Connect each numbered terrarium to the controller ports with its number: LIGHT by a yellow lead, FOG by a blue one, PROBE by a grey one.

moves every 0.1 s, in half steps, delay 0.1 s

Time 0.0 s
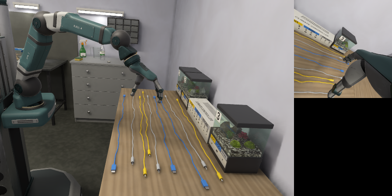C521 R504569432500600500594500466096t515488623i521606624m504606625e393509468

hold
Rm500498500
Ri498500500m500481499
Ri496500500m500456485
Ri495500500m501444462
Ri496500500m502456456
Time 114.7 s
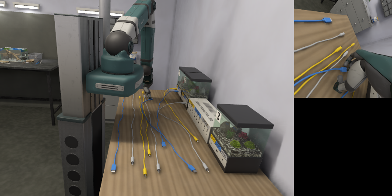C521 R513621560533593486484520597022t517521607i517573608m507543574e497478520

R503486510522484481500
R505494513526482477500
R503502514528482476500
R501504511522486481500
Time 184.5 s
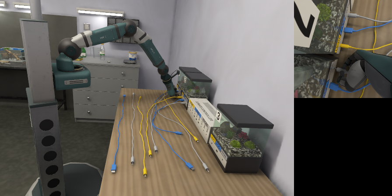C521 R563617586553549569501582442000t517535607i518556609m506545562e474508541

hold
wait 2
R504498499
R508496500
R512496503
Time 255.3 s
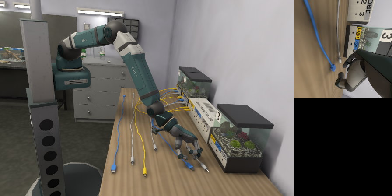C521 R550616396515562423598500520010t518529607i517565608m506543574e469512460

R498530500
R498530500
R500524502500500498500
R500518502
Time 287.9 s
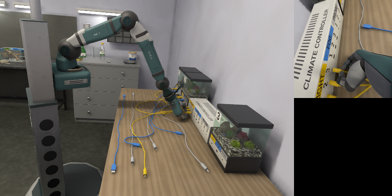C521 R567617503572549549501571429001t517534607i519554610m507545562e478500502

R518496504500498500500
R520496504
R520496504
R518496504
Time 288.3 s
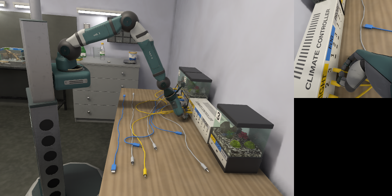C521 R568617504572549550501571429000t517534607i519554610m507545562e478500503

R522496503
hold
R518494504
R512494503
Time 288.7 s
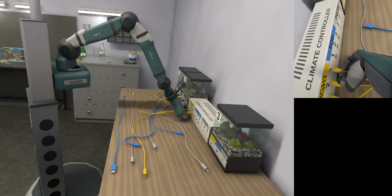C521 R568617504572549550500571429000t516535607i518555610m507545562e478501503

R508494502
hold
hold
R504498501t504518489i505480485
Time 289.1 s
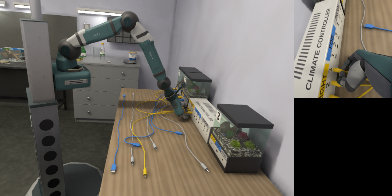C521 R568617504572549550500571429000t516535607i518555610m507545562e478500503

R500500500500500500500t501506497i501492496
R498498500t500499500i500501500
R498498500t500497500i500503500
R497496497t500494501i500506500
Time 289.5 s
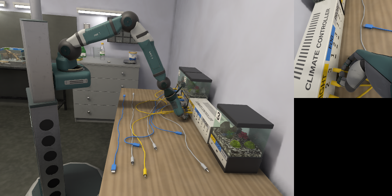C521 R568617504572549550500571429001t516534607i518555610m507545562e478500503

R497496497t500492500i499512498m500499505
R493492496t501497499i499509498m500498507
R488488497i499505499m500498508
R478474499500500500500m500500506
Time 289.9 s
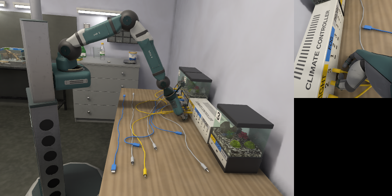C521 R567616503572549549500571429012t517528607i518565608m507543567e477499502

R467464501498498500500i500499500m500501505
R454460502494490501500t500501500
R443464506485480503500m500500502
R431474514477466503500
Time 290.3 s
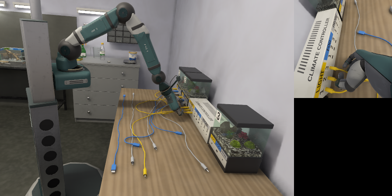C521 R559609503569551551504568427010t517529606i517565608m507544573e472491502

R420486517471456504500m500500501
R406492518467452503500
R392492517467452503500
R384490517468452505500
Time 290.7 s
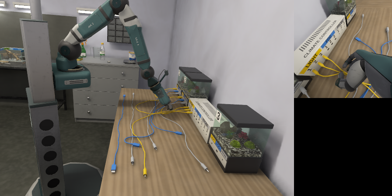C521 R539606506551564557527551418010t517530606i517565608m507544574e465481503

R381486519468452505500
R386482518469454503500
R396478516472458504500
R421482513479468504500
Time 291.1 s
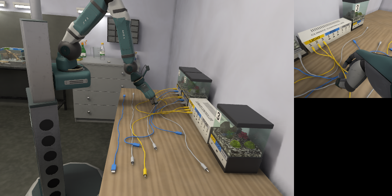C521 R514603509530579554554533422010t517530606i517565608m507544574e454471503

R450488512487478503500
R478494507
R493498505498496502500
hold
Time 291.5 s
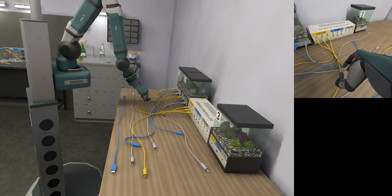C521 R504601510522584551564527428010t517530606i517565608m507544574e447466504

hold
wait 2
B500500504
B500500511
B500500520
